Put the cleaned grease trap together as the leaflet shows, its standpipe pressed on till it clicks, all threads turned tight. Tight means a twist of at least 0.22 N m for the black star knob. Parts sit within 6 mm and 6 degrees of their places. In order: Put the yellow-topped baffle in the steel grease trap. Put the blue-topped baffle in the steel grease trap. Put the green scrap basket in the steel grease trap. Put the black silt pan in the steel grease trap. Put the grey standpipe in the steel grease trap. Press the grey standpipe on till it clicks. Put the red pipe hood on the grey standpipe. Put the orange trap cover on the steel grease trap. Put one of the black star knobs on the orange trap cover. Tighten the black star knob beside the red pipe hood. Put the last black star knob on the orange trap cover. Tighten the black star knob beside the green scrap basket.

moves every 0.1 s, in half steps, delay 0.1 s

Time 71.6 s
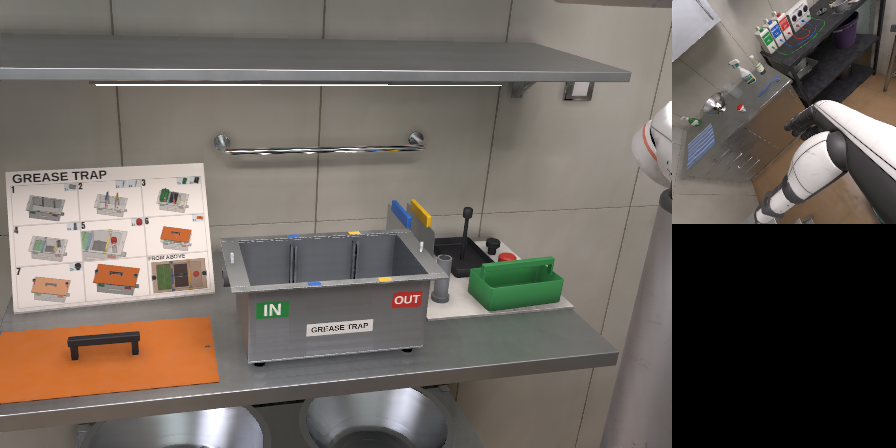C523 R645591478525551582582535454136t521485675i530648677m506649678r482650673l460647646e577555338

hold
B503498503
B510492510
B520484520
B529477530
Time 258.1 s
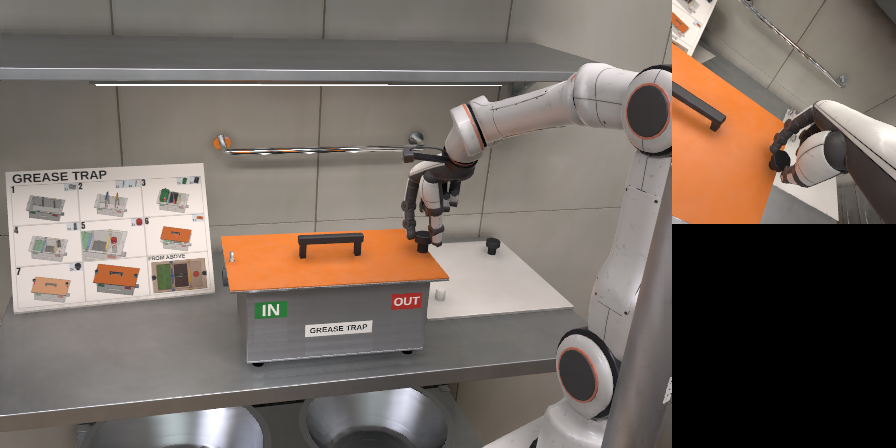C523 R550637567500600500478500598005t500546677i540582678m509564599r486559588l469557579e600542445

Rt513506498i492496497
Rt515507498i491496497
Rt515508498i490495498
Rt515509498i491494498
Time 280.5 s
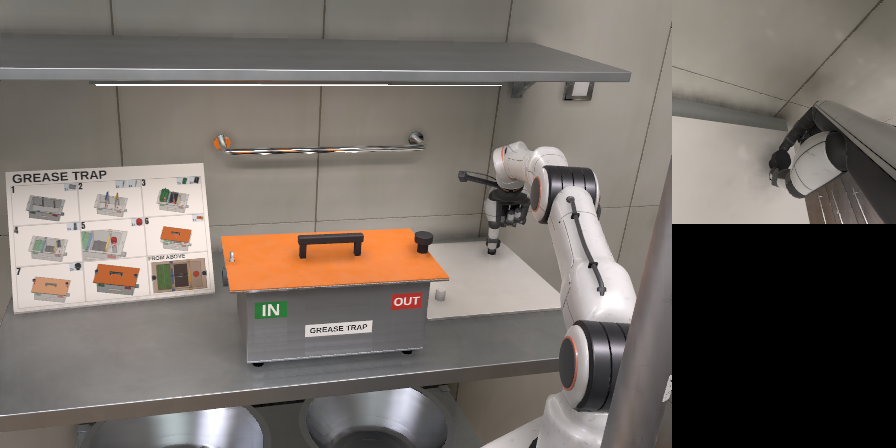C523 R612681665500600500528500596017t521540676i522593678m509563590r486558581l469559573e603599530

R499476497
R497456491500498500500m500500499r499502499
R486442471500496500500
R474438449500492500500
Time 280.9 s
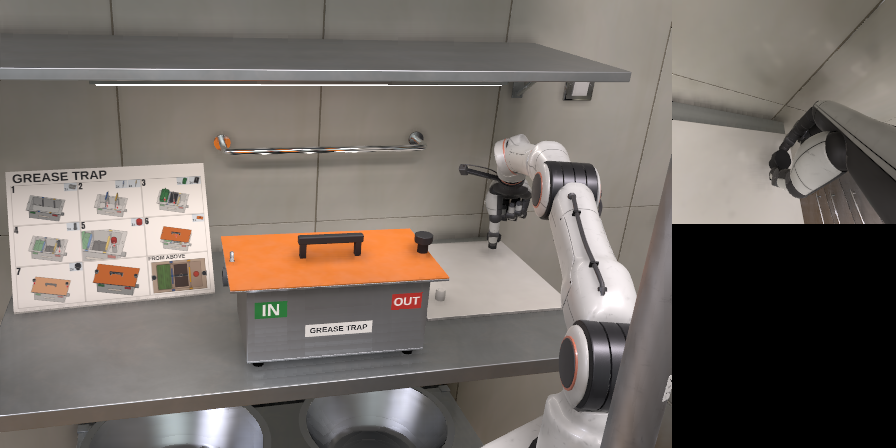C523 R612675664500600500528500596017t521540676i522593678m509564589r486561580l469559572e603597529

R461446428500488500500
R455458417498486499500
R450468406498484499500
R443468397497480501500
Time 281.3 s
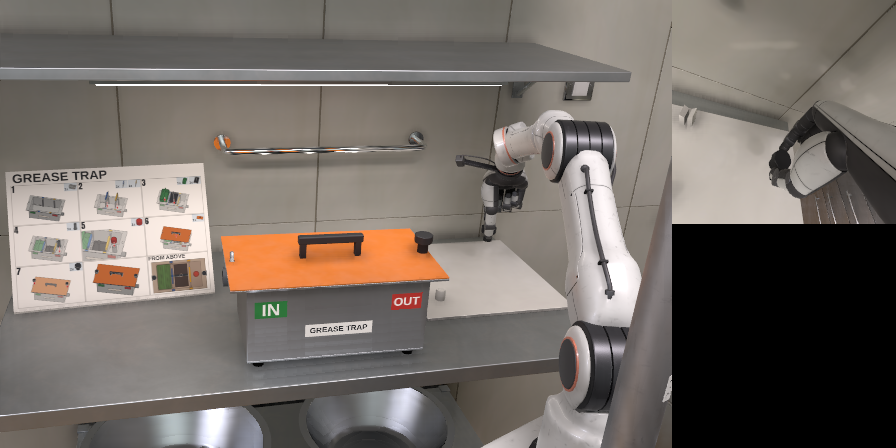C523 R603665649500600501519499598017t521540676i522593678m509564589r485561579l469560572e600576517

R437466386497478501500
R435464385497476501500
R434466386496476502500
R434466386494474501500
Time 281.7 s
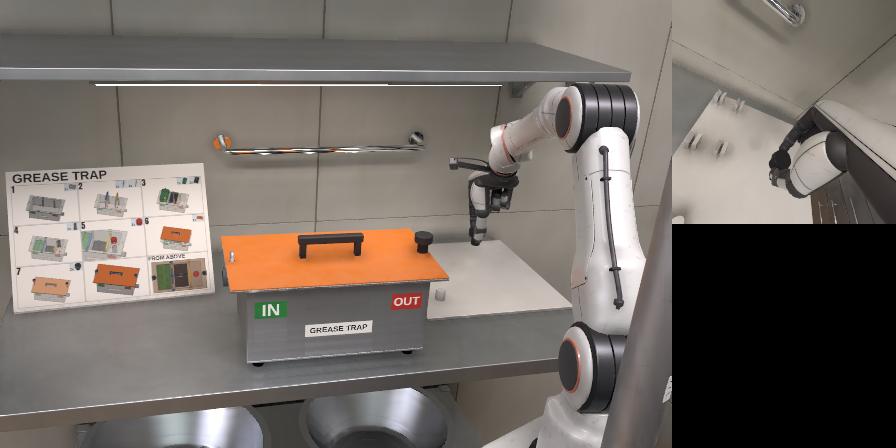C523 R588657623500600502500498600017t521540676i522593678m509564589r485561579l469560572e597554492

R430460388494472501500
R430454396496472502500
R427444403496472502500
R420434411494472501500
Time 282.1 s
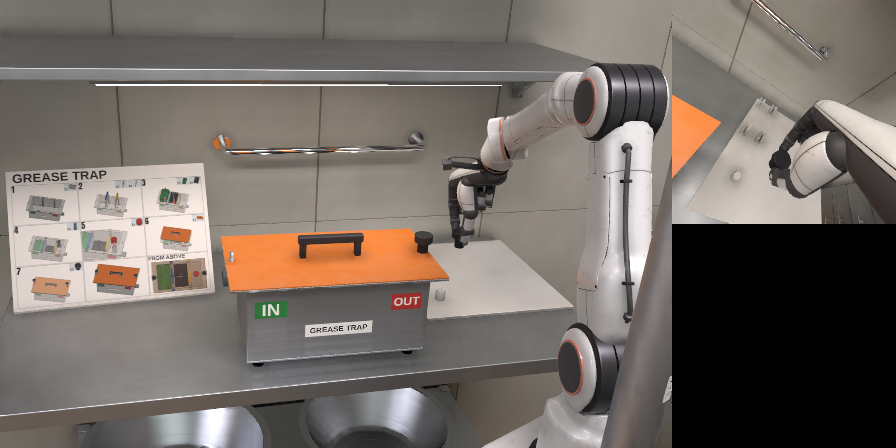C523 R573648600500600502480498598017t521540676i522593678m509564589r485561579l469560572e596545472

R412430427494472501500
R404430438496472502500
R392438445496472502500
R385450450496474502500
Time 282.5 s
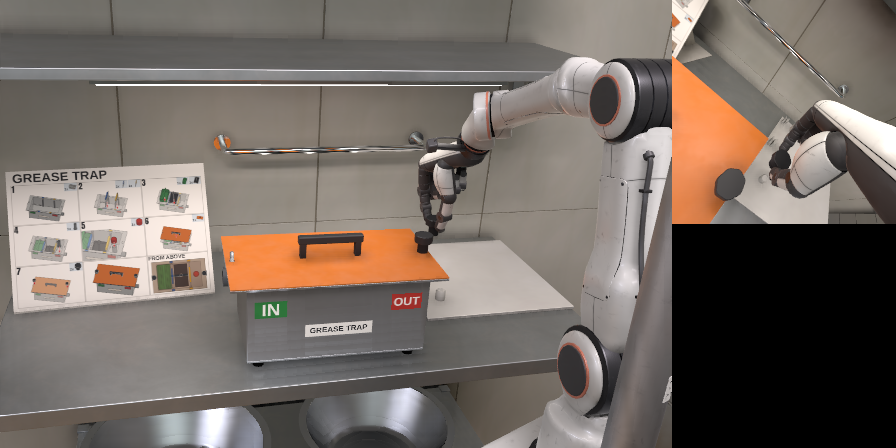C523 R555635587500600501463499593017t521540676i522593678m509564589r485561579l469560572e596543462

R379466451496476502500
R378476452496478502500
R374482452499478502500
R374486454499478502500
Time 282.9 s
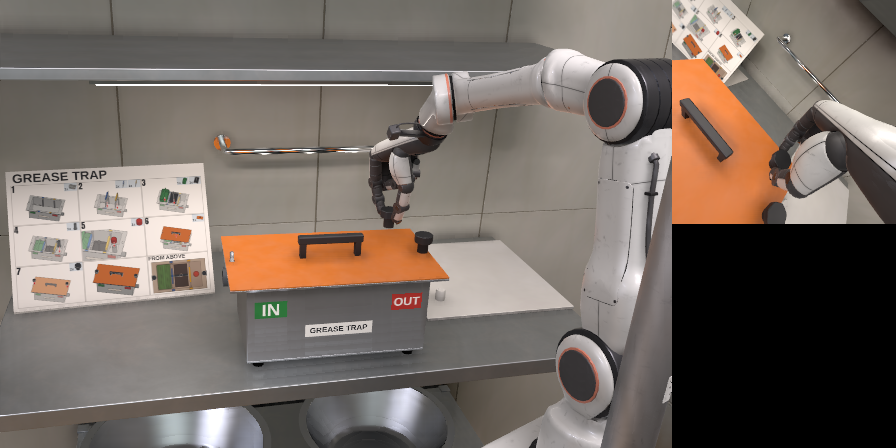C523 R530628577501600500447501585017t521540676i522593678m509564589r485561579l469560572e594543459

R374490454498478503500
R370490454498478503500
R370492454498480503500
R373494456501482503500
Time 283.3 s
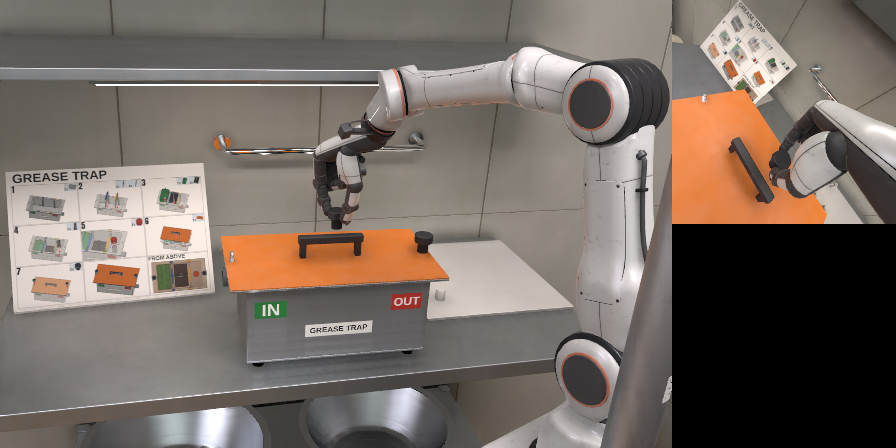C523 R499626566501600499433501575017t521540676i522593678m509564589r485561579l469560572e586544464

R374498452501480503500
R374502447498480503500
R385504445498482503500
R394506443499484504500
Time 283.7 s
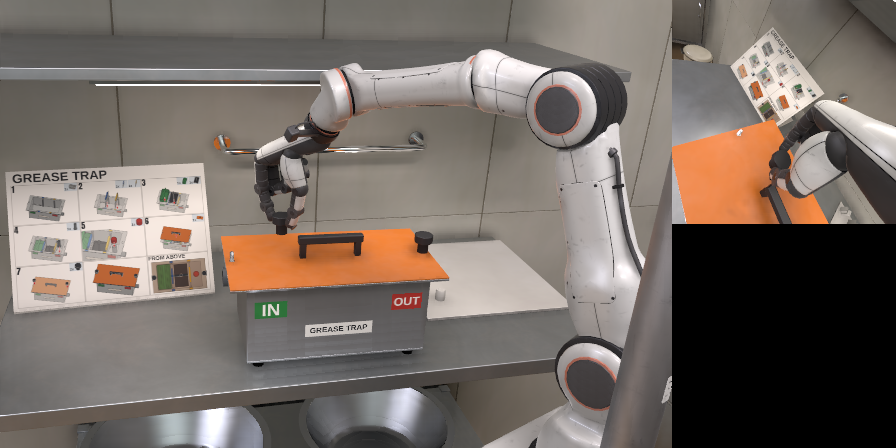C523 R476627557502600499425502566017t521540676i522593678m509564589r485561579l469560572e578547467

R412506448499490504500
R433506460501496503500t502513497
R457504474501498503500
hold
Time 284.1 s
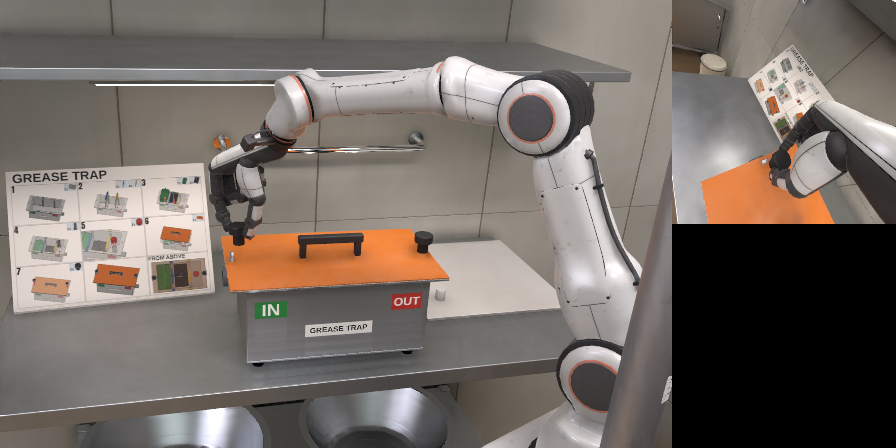C523 R458629546502600500421502561017t521540676i522593678m509564589r485561579l469560572e569550469

R498498499
hold
hold
hold
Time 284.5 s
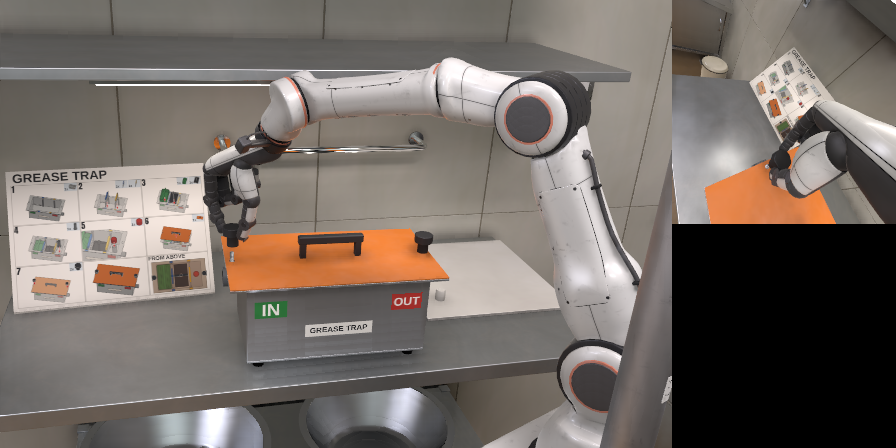C523 R457629546501600500420501561017t522540676i522593678m509564589r485561579l469560572e569550469

hold
R506498502
hold
hold
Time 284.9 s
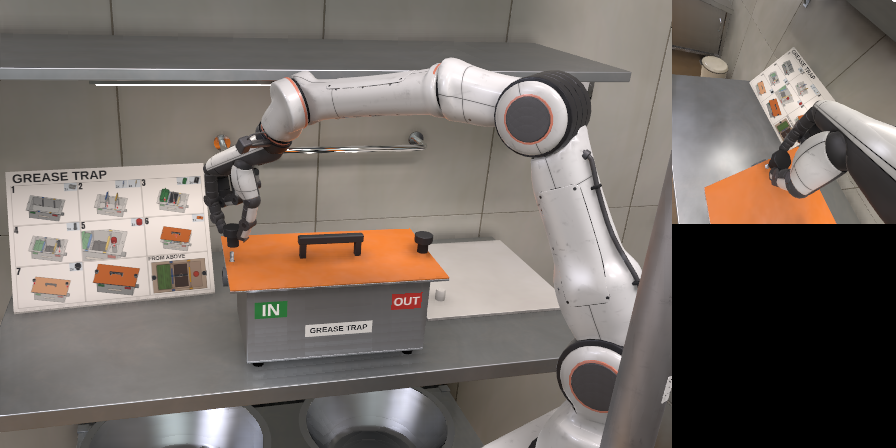C523 R457629546501600500420501561017t522540676i522593678m509564589r485561579l469560572e569550469

hold
R500500500
R499504502
R499508502
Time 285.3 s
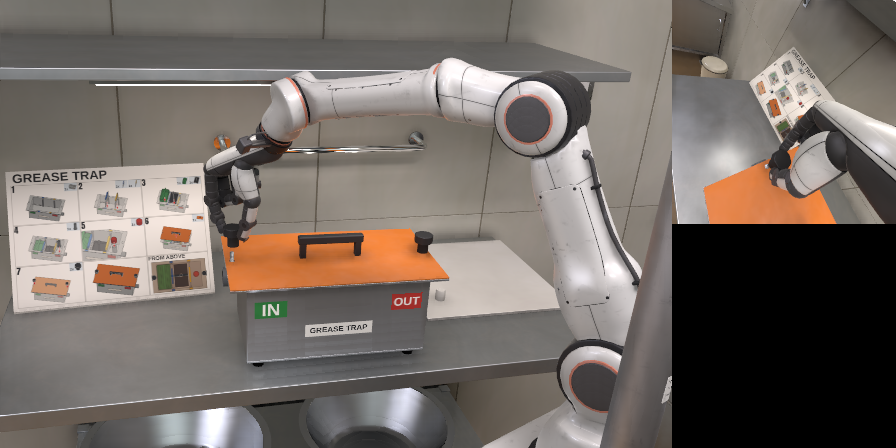C523 R457630547501600499420501561017t522540676i522593678m509564589r485561579l469560572e568550469

R502508501
R503508499499500502500
R503508499
R503510499
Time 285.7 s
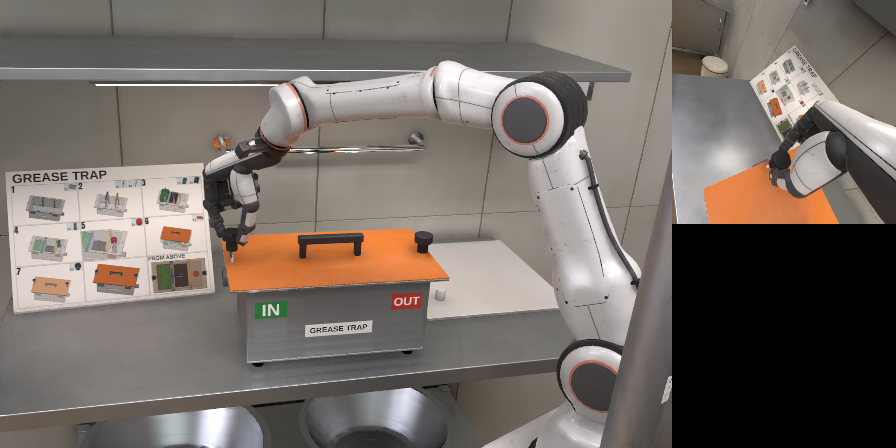C523 R457632547500600499420501561017t522540676i522593678m509564589r485561579l469560572e568551470

R503510499
R503508499
R503508499
R503508499
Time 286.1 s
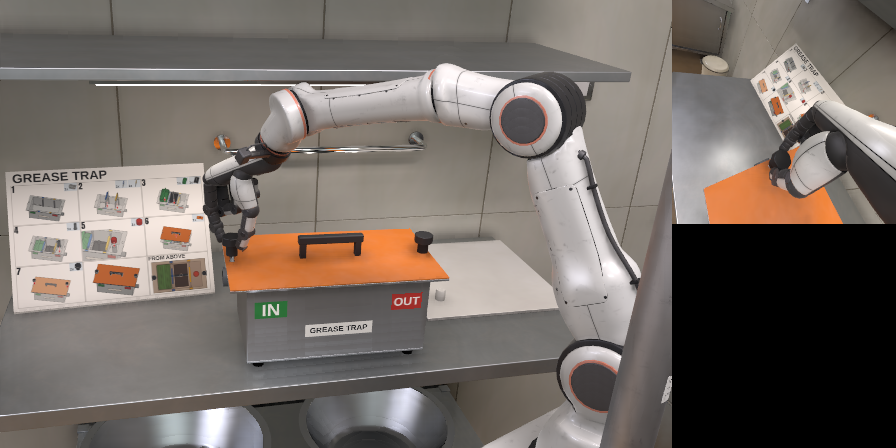C523 R457634547500600499420501561017t522540676i522593678m509564589r485561579l469560572e568551470

R503508499
R503508499
hold
hold
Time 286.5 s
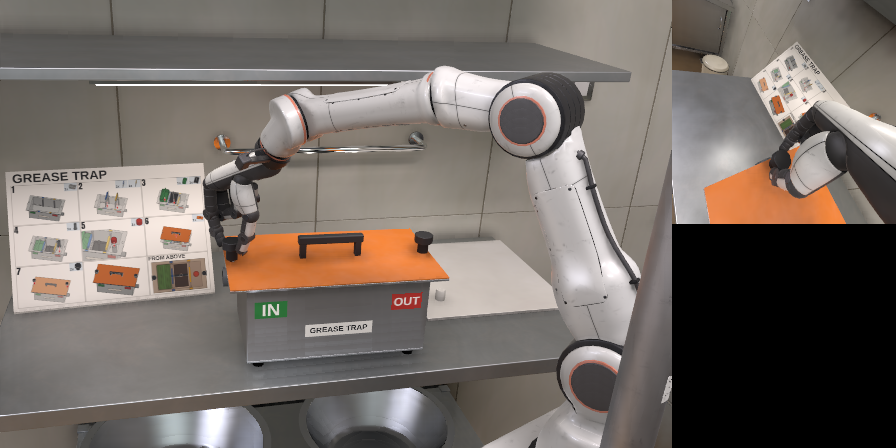C523 R457636547500600499420501561017t521540676i522593678m509564589r485561579l469560572e567551470

hold
hold
Rt501510498i501491498m500500501r500500501l500500501
Rt500499500i500501500m500500502r500499502l500499502
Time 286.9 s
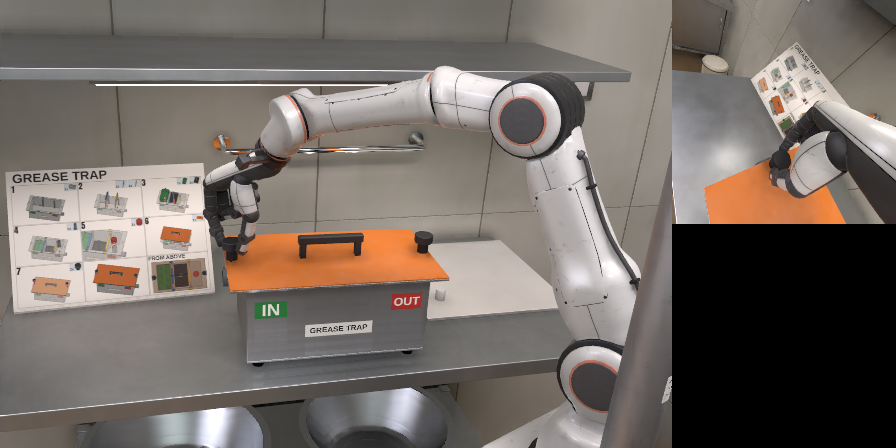C523 R457636547500600499420501561017t521540676i522593678m509564589r485561579l469560572e567551470

Rt500495500i501505500m500499504r500499503l501499503
Rt494496500i505504500m500499504r500499503
Rt486500500i513500500m500500504r500500503l501500502
Rt480507500i519493500m500500503l501500502
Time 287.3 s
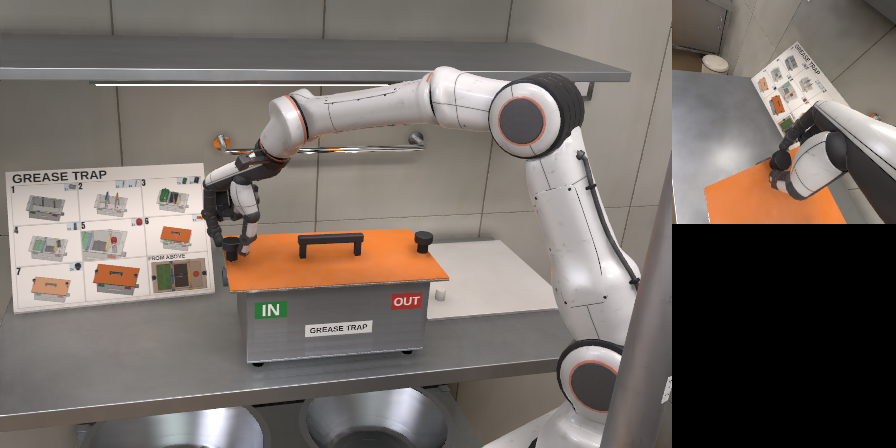C523 R457637547500600499420501561023t518536677i525597678m509563593r486560583l469558575e567551470

Rt482511500i518490500r500500502
Rt491511500i509490500m500500502r500499502l500499502
Rt501511500i499489499
Rt508512499i493488497m500500502
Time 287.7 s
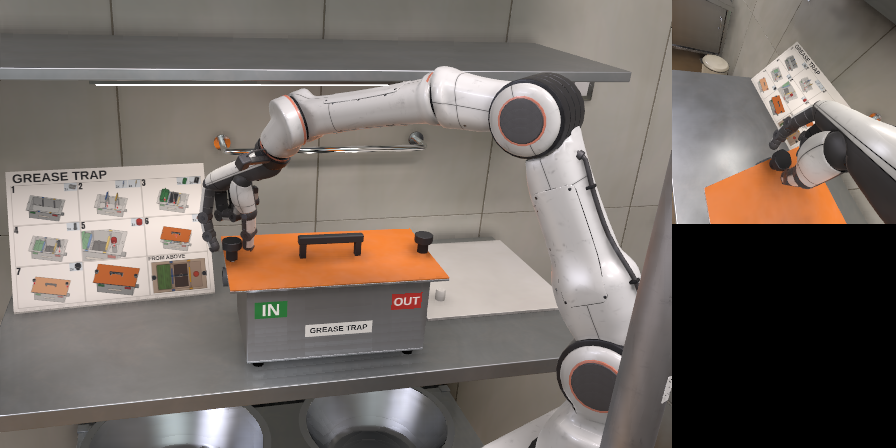C523 R457637547500600499420501561007t499546677i544586678m509563596r486559586l469558577e567551470

Rt511508500r500500501l501500501
Ri495494498
Rt511506500i494495498r500500501
Rt512506499i493495498
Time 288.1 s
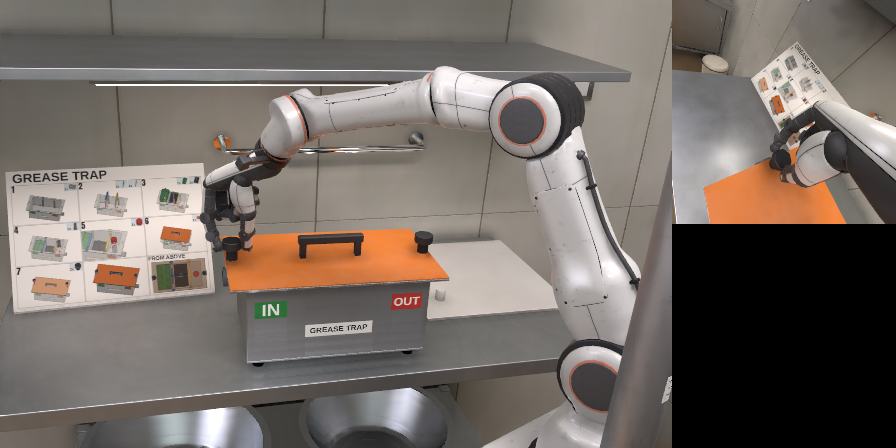C523 R457636547500600499420501561005t502547677i540583678m509563597r486559587l469557578e567551470

Rt514506498i492495497m500500501r500500501
Rt515507498i491495497
Rt516508497i491494497
Rt515510497i491492497
